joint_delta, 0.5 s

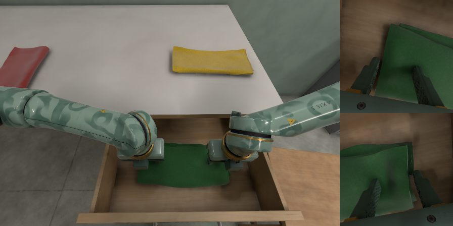R joints 114 38 -125 135 -137 79 -100, 392 -156 691, 7 0 -100, 1 -100 0, 52. L joints 93 26 -101 127 96 -104 137, 397 71 691, 9 0 -100, 1 -100 0, 53. Torso joints 145. Base. Head 0 54. Camera 234 0 1164, 58 0 -81, 0 -100 0

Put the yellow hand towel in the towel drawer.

R566521535534576529467500 L573504521535588487524500 B500500500 E500501
